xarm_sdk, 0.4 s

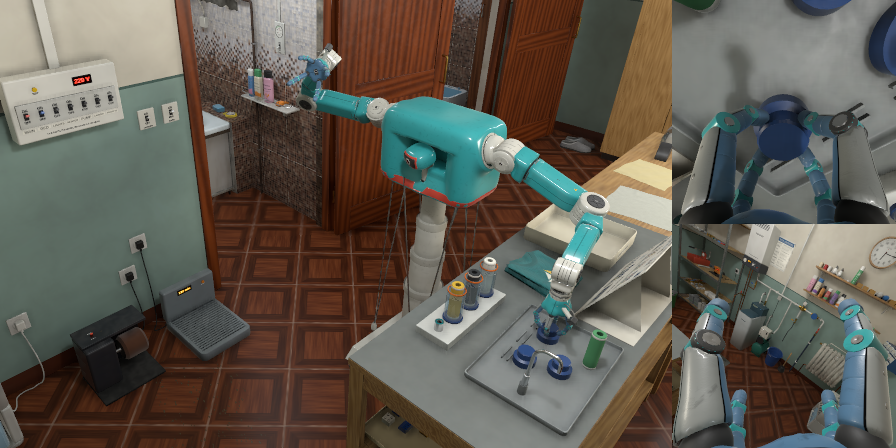R 413 -291 1446, 90 44 -7, 39 -86 -33, 126, tips 0 -73 123, 72 0 123, 0 72 123, -72 0 123. L 282 651 866, -1 -1 -100, 99 13 -1, 44, tips 0 28 123, 29 0 123, 0 -30 123, -29 0 123. Base. Camera 1658 1071 1996, -61 -60 -52, -71 71 2
right.set_servo_cartesian([413.1, -291.4, 1446.3, -102.0, -70.3, -52.6])
right.set_gripper_position(850)
right.move_thumb(0.0, -72.6, 123.2)
right.move_index(72.4, 0.0, 123.3)
right.move_middle(0.0, 72.4, 123.3)
right.move_ring(-72.4, 0.0, 123.3)
left.set_servo_cartesian([282.3, 651.2, 865.8, -179.3, 0.3, 97.4])
left.set_gripper_position(296)
left.move_thumb(0.0, 27.5, 123.2)
left.move_index(28.7, 0.0, 123.2)
left.move_middle(0.0, -29.8, 123.2)
left.move_ring(-28.7, 0.0, 123.1)
base.move(0.0, 0.0, 0.0)

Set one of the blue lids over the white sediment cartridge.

right.set_servo_cartesian([413.2, -291.5, 1446.2, -101.9, -70.3, -52.7])
right.move_middle(0.0, 72.3, 123.3)
left.set_servo_cartesian([280.4, 639.6, 911.2, -179.4, 0.2, 98.4])
left.set_gripper_position(182)
left.move_thumb(0.0, 6.5, 114.2)
left.move_index(0.7, 0.0, 110.2)
left.move_middle(0.0, -1.2, 109.1)
left.move_ring(-0.8, 0.0, 110.1)
base.move(0.1, 0.0, 0.0)
